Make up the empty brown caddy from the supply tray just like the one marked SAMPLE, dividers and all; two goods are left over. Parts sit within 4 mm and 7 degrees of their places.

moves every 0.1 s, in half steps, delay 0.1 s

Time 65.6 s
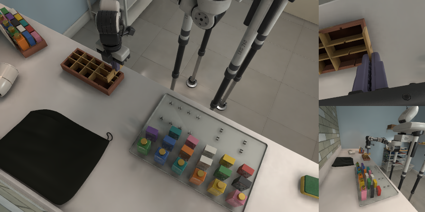C562 R466693391501600500586499449002e477642481

R452556525501502502500
R479556511
R493540504
R500520500
hold
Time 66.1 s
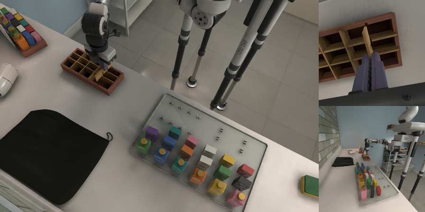C562 R455703397500600500585500448002e478648484

hold
hold
R500506500500498500500
R503512501500496500500
R503518501
R500518500
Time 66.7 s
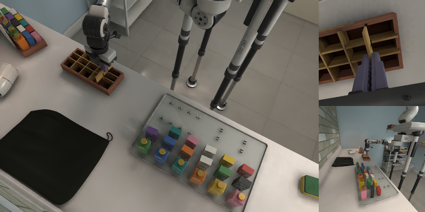C562 R455705397500600500586500449002e478649484

R498518501
R500518500
R500516500
R500516500
R500516500
